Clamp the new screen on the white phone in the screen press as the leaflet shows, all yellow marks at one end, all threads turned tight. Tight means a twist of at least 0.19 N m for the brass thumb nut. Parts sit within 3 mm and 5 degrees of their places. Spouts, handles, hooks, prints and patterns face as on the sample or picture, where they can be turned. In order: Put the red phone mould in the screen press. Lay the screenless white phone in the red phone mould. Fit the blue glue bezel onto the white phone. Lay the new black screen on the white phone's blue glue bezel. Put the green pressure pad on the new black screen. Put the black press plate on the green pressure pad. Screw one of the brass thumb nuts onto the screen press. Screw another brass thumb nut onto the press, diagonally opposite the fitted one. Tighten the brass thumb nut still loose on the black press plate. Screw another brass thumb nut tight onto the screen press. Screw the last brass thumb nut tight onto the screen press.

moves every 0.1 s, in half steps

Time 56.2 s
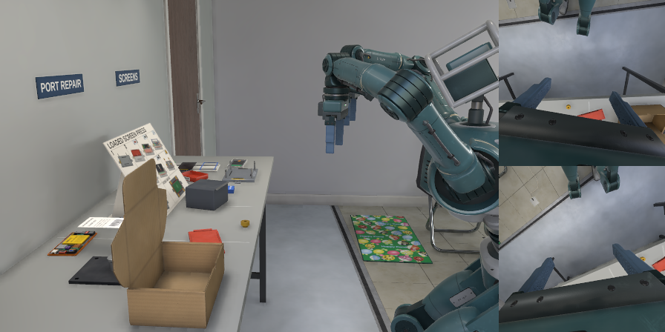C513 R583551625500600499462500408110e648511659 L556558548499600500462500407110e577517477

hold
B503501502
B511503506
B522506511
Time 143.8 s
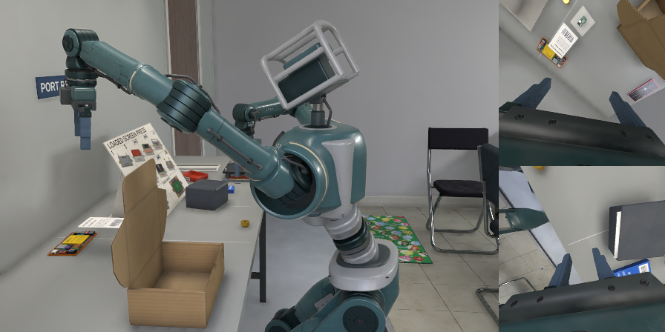C513 R495598623499600501402499518040e547541680 L403544506489599506542510410110e468520469

R501510390499414499500e410470463
R503510383499412499500e402468449
R503510380500416500500e394472436
R503514380500422500500e393480426
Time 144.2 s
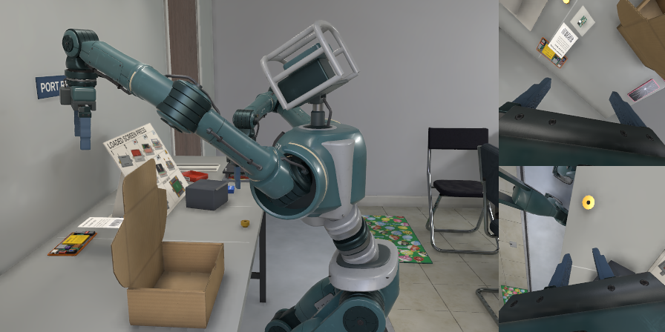C513 R496600598499600501410500457040e526535669 L403544506489599506542510410110e468520469

R501524384499430499500e396490418
R501538392499438499500
R499552426497460500500
R498560462497482500500
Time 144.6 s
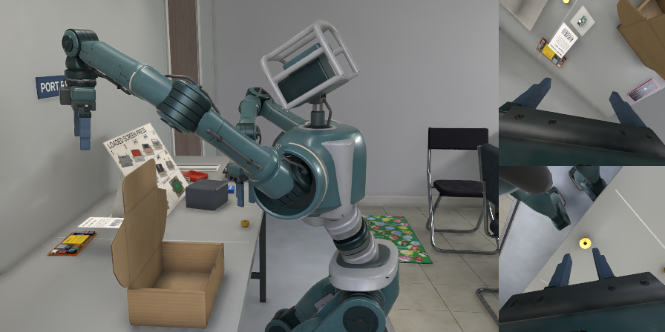C513 R496609579500600500432500426040e507535653 L403544506489599506542510410110e468520469

R498552487499494501500
R500534497
R500516500
hold
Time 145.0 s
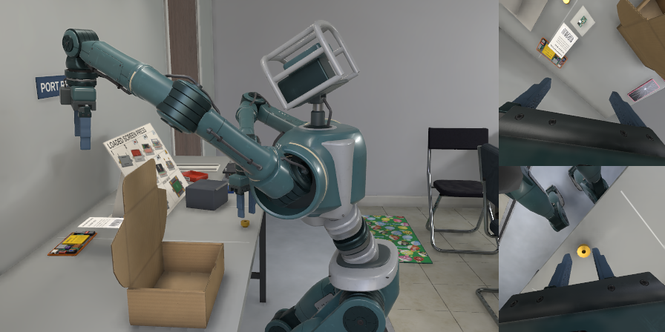C513 R496615578499600500434500425040e503539650 L403544506489599506542510410110e468520469

hold
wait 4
R497498500
hold
hold
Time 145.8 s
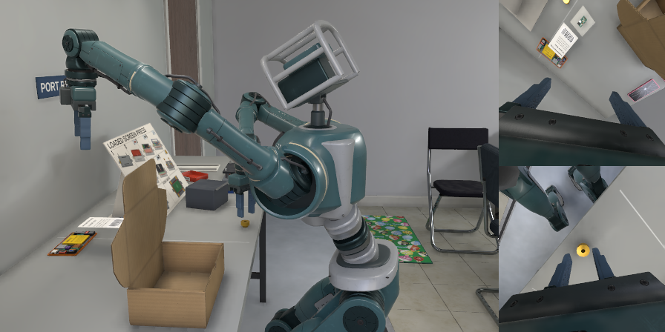C513 R496615579499600500433500425040e503539651 L403544506489599506542510410110e468520469

hold
R497508500
R494518500500502497500
R493530499
R496536499
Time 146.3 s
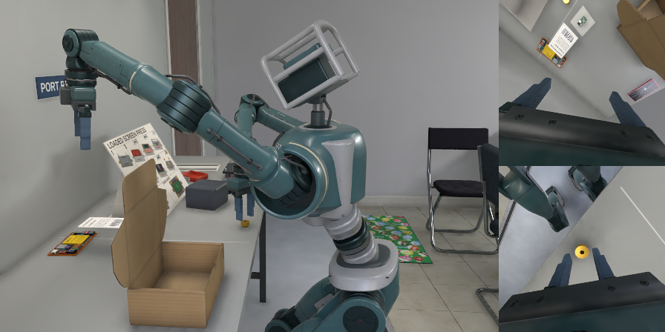C513 R495618579501600500433500426040e502541650 L403544506489599506542510410110e468520469

R499530499e491508494
R500520500
hold
hold
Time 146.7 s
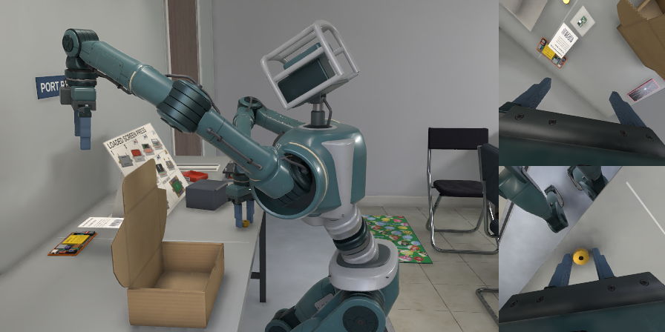C513 R495623578501600500433500426040e500543649 L403544506489599506542510410110e468520469

hold
R500500500500500500480
hold
hold
hold
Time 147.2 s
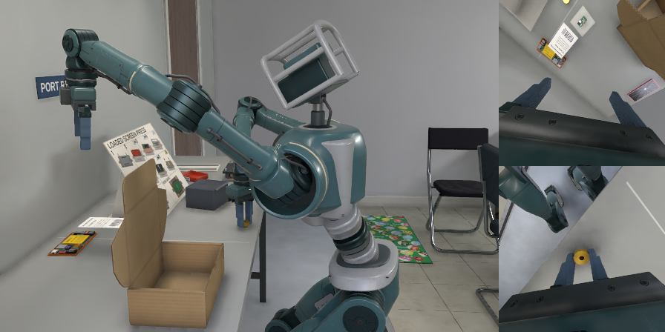C513 R495623578500600500433500426026e500543649 L403544506489599506542510410110e468520469

hold
hold
R500500500500500500492
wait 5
R500486500
R500466500
R500436503
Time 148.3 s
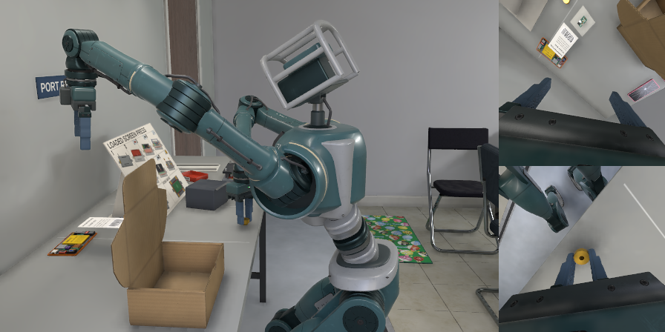C513 R495620578501600500433500426026e501541650 L403544506489599506542510410110e468520469

R499412513
R495408542
R491422575500498500500
R487450602e584504579
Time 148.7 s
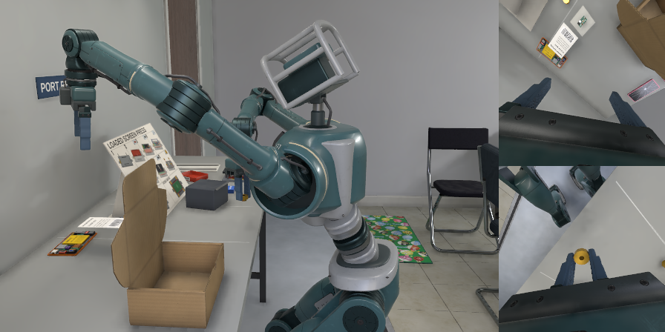C513 R494602587500600499433500426026e512536659 L403544506489599506542510410110e468520469

R485474616501498501500e592518581
R485492619e590532571
R483500623503496500500e589540564
R482502622e583542553
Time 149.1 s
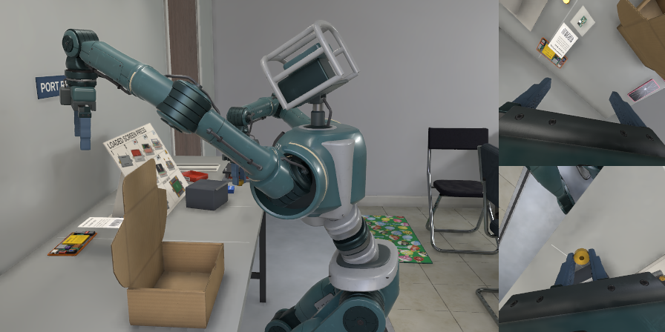C513 R490598612500600499435500424026e532542675 L403544506489599506542510410110e468520469

R482502625500498500500e581536540
R482502625500498500500
R482500625501496501500
R482500625
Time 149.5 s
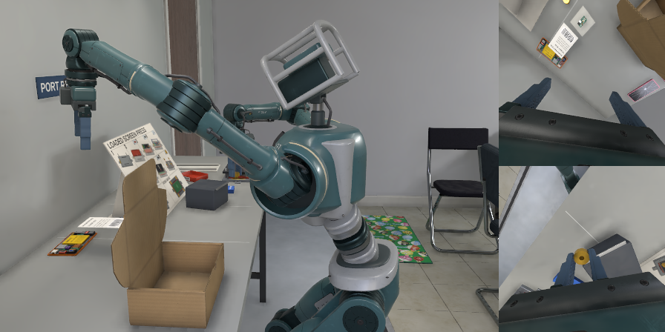C513 R487598638500600499436499423026e548550682 L403544506489599506542510410110e468520469

R482500625503498500500
R482500622503498500500
R480502623503498500500e521510504
R480502626503498500500e513502501
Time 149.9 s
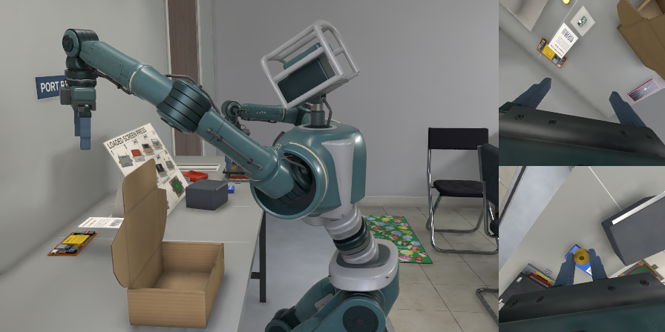C513 R484599664500600499437499422026e555554684 L403544506489599506542510410110e468520469

R480500626501498501500
R480500626501498501500
R480500623503498500500
R480502620503498500500
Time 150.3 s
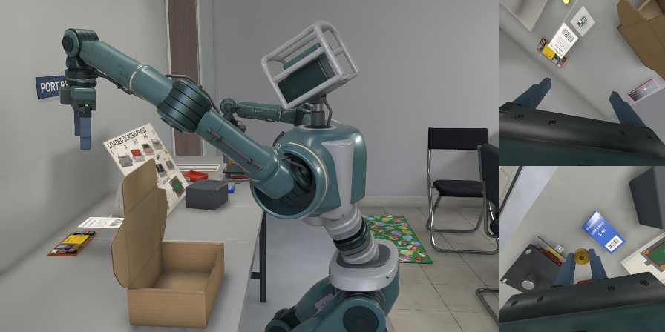C513 R480599690500600499439499421026e554555684 L403544506489599506542510410110e468520469

R480502618503498500500
R483504601
R486504584
R488510552
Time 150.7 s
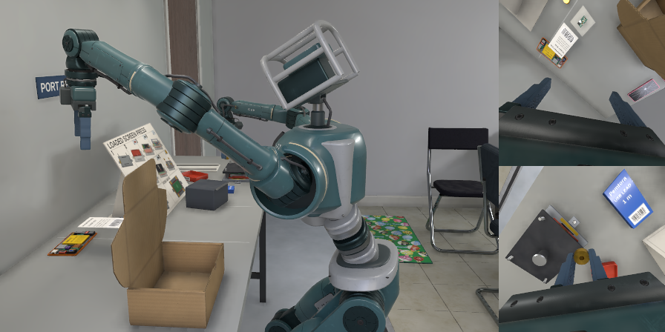C513 R478599712500600499439499420026e546555683 L403544506489599506542510410110e468520469

R492512526
R496508510
hold
hold
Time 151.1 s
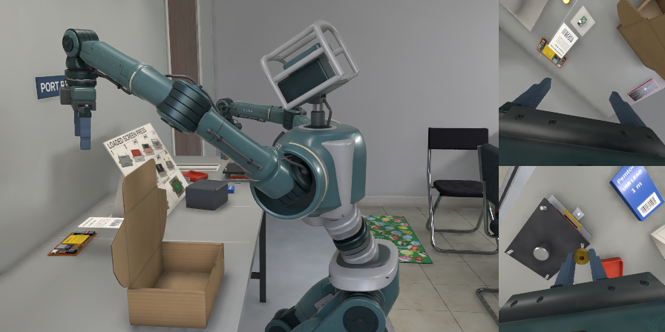C513 R477601715500600500439500420026e544555683 L403544506489599506542510410110e468520469

hold
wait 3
R497502500500498500500
R496506501
R496510501
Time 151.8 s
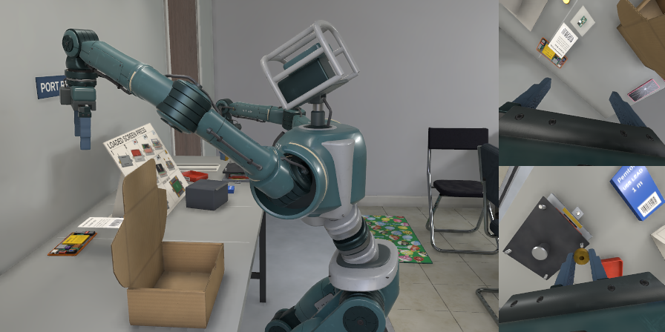C513 R476602715500600500440500420026e543555682 L403544506489599506542510410110e468520469

R497510500
R499512499
R500512500
R500512500
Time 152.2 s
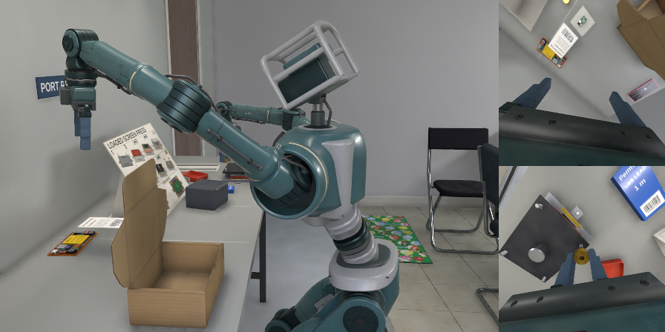C513 R476604715500600500440500420026e543556683 L403544506489599506542510410110e468520469

R500510500
R500512500
R500512500
R500512500
